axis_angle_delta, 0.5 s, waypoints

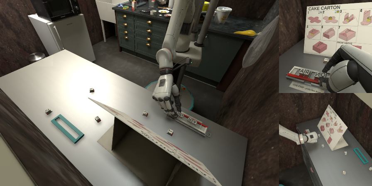R 722 85 46, 21 57 -80, 95 -30 4, 5, tips 24 48 177, 22 84 179, 10 64 89, -15 61 80, -31 59 72. Base. Camera 1152 39 585, -65 -24 -72, -34 94 1

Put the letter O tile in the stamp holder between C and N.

position: 0.0 0.1 0.2; rotation: -1.00 -0.09 0.03 0.6; gripper: 1.8; thumb: -0.1 -1.1 0.0; index: -0.1 1.1 -0.1; middle: 0.0 0.0 0.4; ring: 0.0 -0.1 0.3; little: 0.0 -0.1 0.2
